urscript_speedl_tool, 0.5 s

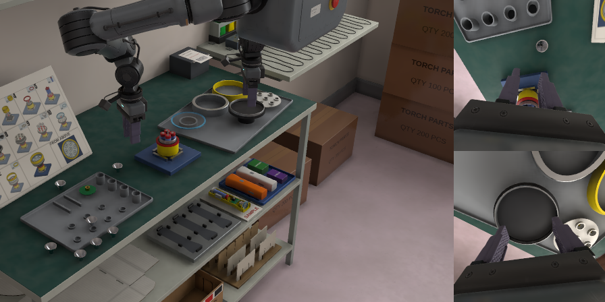R 120 1035 2036, 1 100 -1, -16 1 99, 78. L -240 996 1680, 0 100 0, -52 0 85, 34. Base. Camera 1125, 2 53 85, 100 -4 0

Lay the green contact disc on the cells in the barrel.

speedl(in_tool([0.000, 0.000, 0.000, 0.00, 0.00, 0.00]), a=5) # right
rq_move(43) # right
speedl(in_tool([0.193, -0.050, 0.047, 0.00, 0.00, -0.66]), a=5) # left
rq_move(162) # left
set_base([0.000, 0.000, 0.000])
